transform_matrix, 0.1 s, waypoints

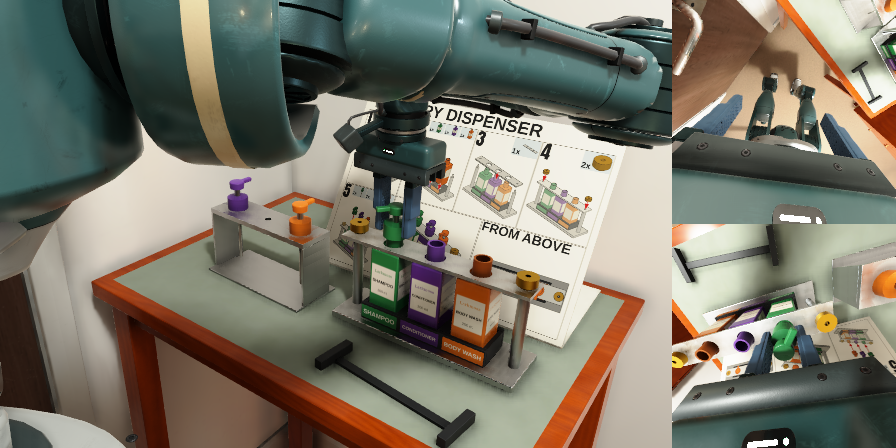R 451 -297 917, 0 0 -100, 55 83 0, 32. L 279 74 1136, 0 0 -100, 0 -100 0, 110. Base. Camera -291 -303 1257, 90 10 -42, 12 -99 1
right matrix: -0.834 0.551 -0.005 0.451 0.551 0.834 -0.001 -0.297 0.004 -0.004 -1.000 0.917; gripper: 0.032
left matrix: 1.000 0.001 0.001 0.279 0.001 -1.000 -0.001 0.074 0.001 0.001 -1.000 1.136; gripper: 0.110
base: 0.000 0.000 0.000

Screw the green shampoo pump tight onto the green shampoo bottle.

right matrix: -0.294 0.956 -0.006 0.453 0.956 0.293 -0.009 -0.297 -0.006 -0.008 -1.000 0.917; gripper: 0.027
left matrix: 1.000 0.001 0.001 0.279 0.001 -1.000 -0.001 0.074 0.001 0.001 -1.000 1.137
base: 0.000 0.000 -0.001
